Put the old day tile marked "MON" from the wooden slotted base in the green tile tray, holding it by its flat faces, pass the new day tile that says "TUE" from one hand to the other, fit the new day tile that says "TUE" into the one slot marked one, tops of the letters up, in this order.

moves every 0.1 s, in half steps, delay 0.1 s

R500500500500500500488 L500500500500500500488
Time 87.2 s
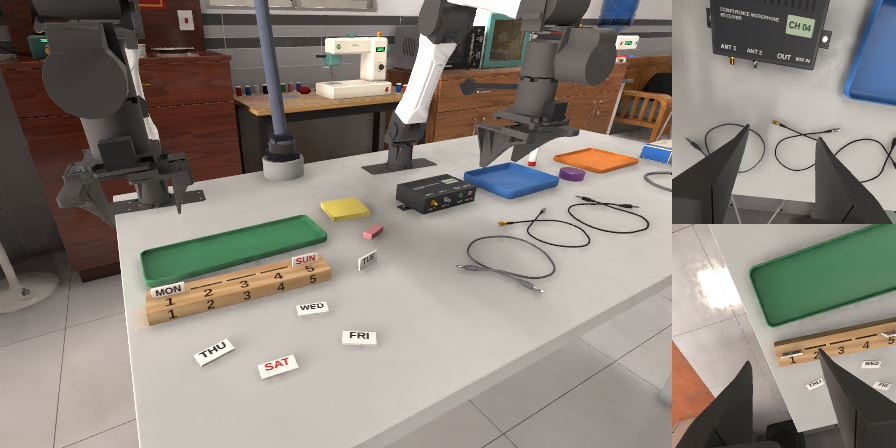C527 R435556364500600502592499539075 L571557422499600501592501539075

R500506500503510500500 L490504487493508502500
R503516500504524498487 L472510465485518503479
R506524499508540496500 L450522440472532506500
R508528499509554495487 L428530420464544507488
R511530499511564496500 L415532408458552508500
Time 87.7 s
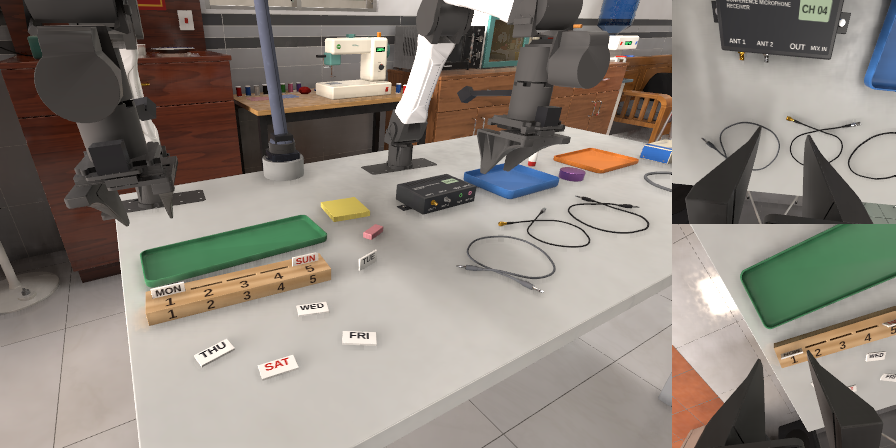C527 R436557364502600503597497526039 L566560416496600492596506528039

R512528497511568496488 L410528404455554508487
R515528494512568497500 L408524407455556508500
R513524490512568497500 L403520413455556508500
R511524489512568497500 L397514421455556508500
R510522487512568497500 L390508429455556508500
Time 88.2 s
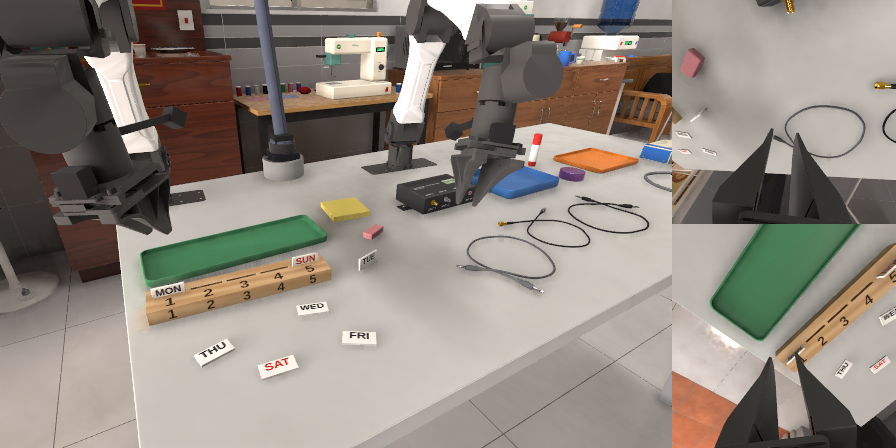C527 R439561363507599507597494478025 L548567396482592466598514487025

R510524485512568497500 L386502438457556507500
R510524480515568497500 L381498447457556507500
R509524479515568497500 L378494455455556508500
R506526479515568497500 L377490462455556508500
R503526480517568498500 L391488473459550506500
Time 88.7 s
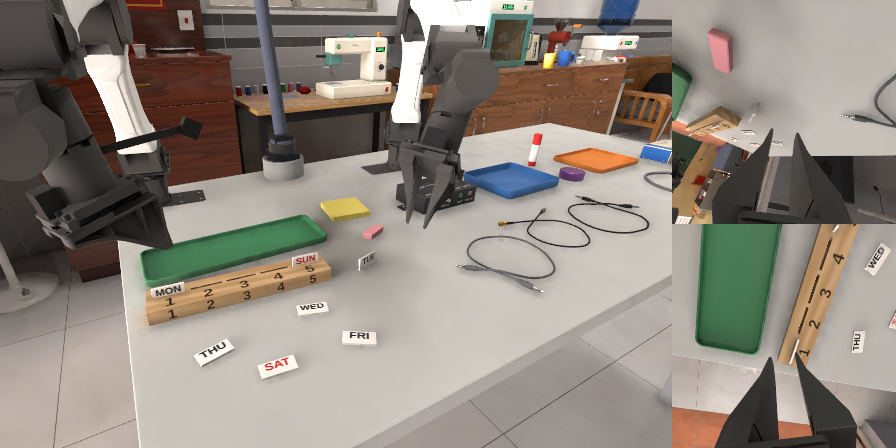C527 R441564359514599510576496435025 L524569384461578451584509446025

R503526477517566498500 L413486485468540505500
R502522478517558498500 L441486494479526504500
R499518482514546498500 L467488500488514503500
R499516489508532499500
R498514493506518499500
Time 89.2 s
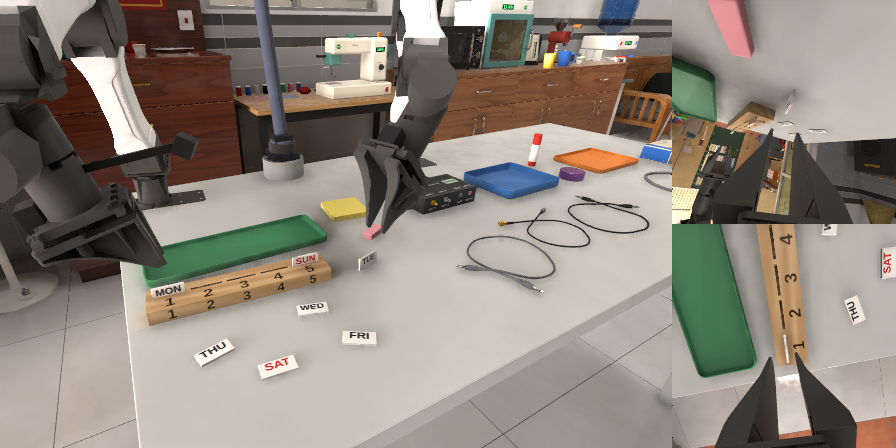C527 R442567355519597512543502410025 L511568381448568449570500429025

hold
hold
R500510500503502500491 L494496501497504500491
R502524501 L494522501
R503540502504502498500 L494552501500506500500
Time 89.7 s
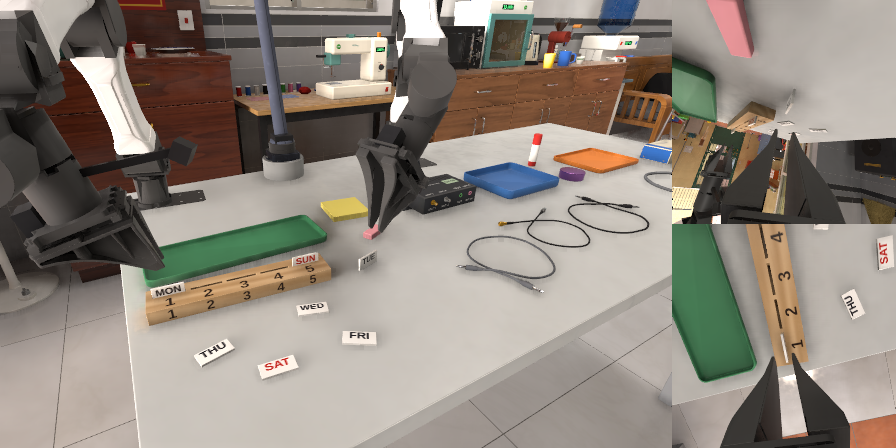C527 R442568354519597512539503408018 L510568381448568449570500429016

R501554506 L492570501498508499500
R502558507 L492574501498508499500
R502550507 L493564505498506499500
R501538506501502498500 L493548505500506500500
R501526506 L493532505
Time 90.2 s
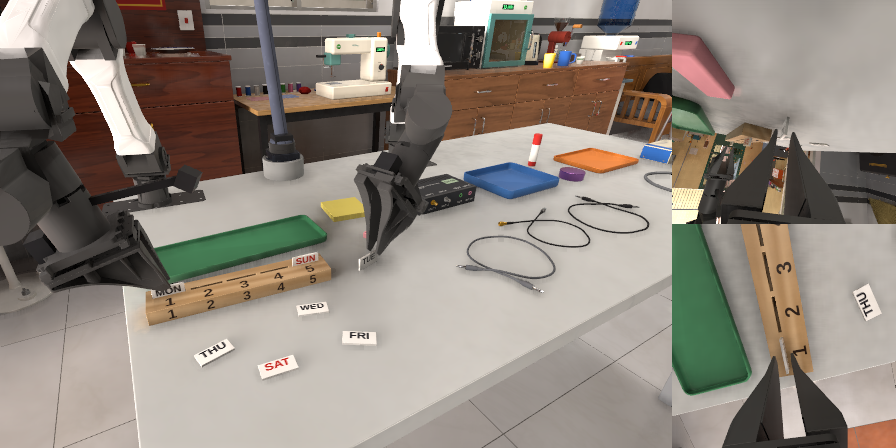C527 R442576355520597512539504408016 L510579380447567448568497427016

hold
hold
hold
R503508502503502500484 L495516506503502500484
hold
hold
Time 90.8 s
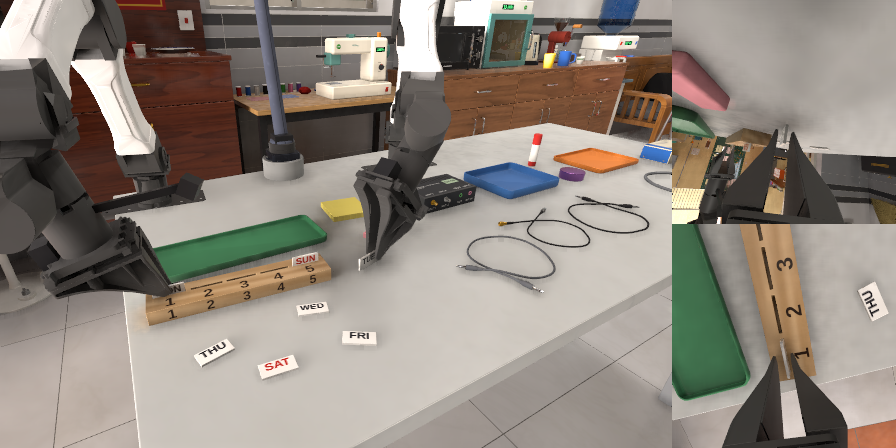C527 R442578355520597512539503408014 L510580380446567449567497426005

hold
R502504501 L496510505
R501494498500500497500 L493490499497502500500
R504482495497500498500 L492468494494502501500
R504474495 L492452494
R504466495 L495438493
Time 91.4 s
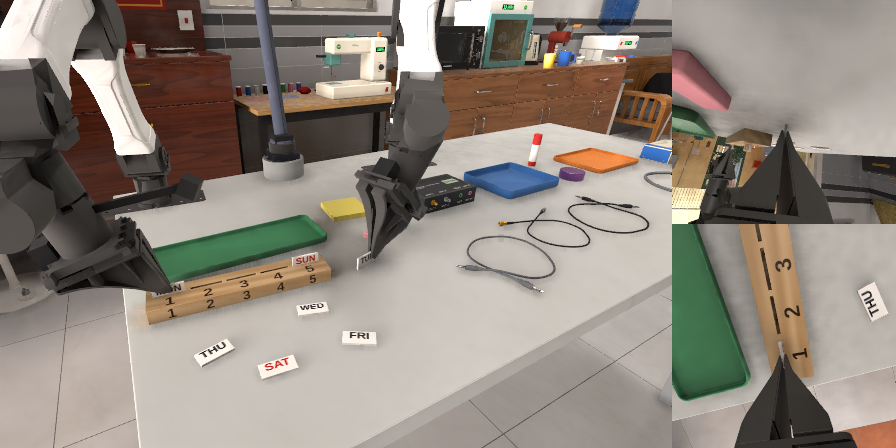C527 R442578355520597512539503408002 L509579380446567449567497426002

R504456495 L493424489494504501500
R502450497 L485422483494506501500
R503446515497500498500 L459438465497518500500
R500448538 L431458451500530500500
R493462573497500498500 L406476442500540500500
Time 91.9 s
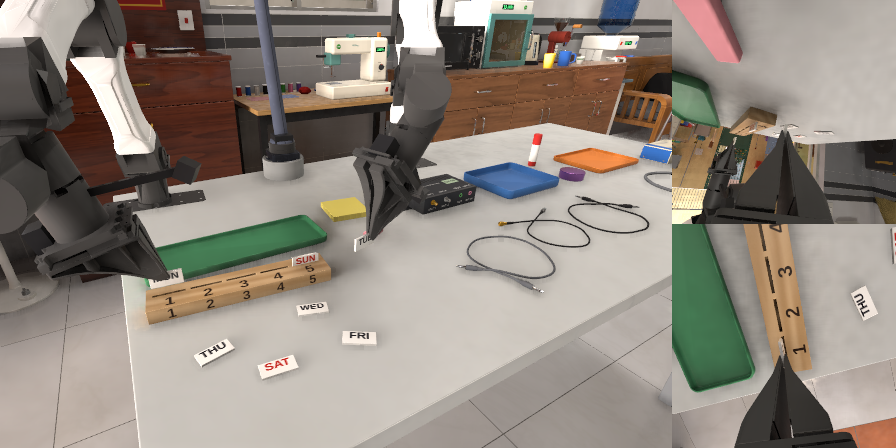C527 R442572356520597512539504408002 L507569378445567450565497424002

R487484607 L393496449503544500500
R485516626 L383506464506546499500
R486540621 L380510475506546499500
R491560589501500498500 L397508488503540500500
R495566555504500498500 L422508499502532501500
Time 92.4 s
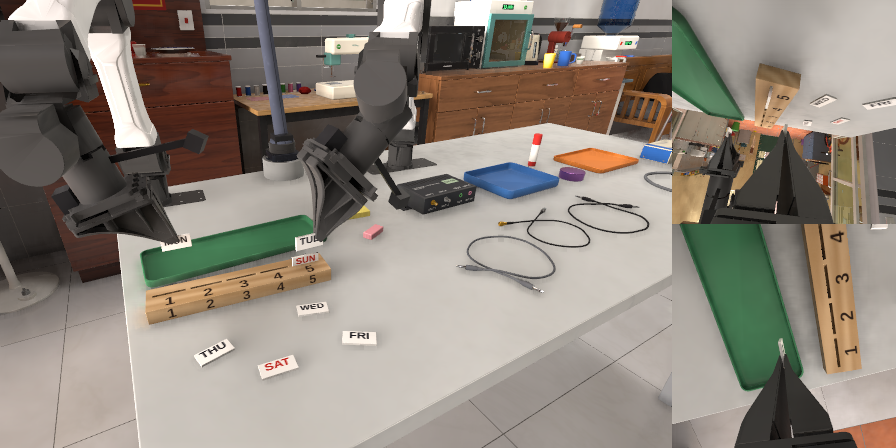C527 R439570373520597511539502408002 L489565368434567466542496410002

R499554524 L453506504
R501536511503500500500 L473508505
hold
R501516508
hold
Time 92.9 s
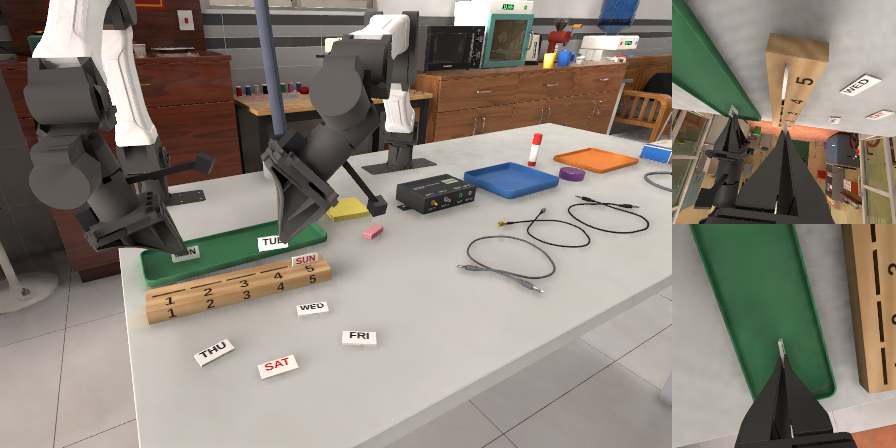C527 R438580381520597511539503408002 L477565367429567477527496404002

hold
R502508507503500500516
hold
hold
hold
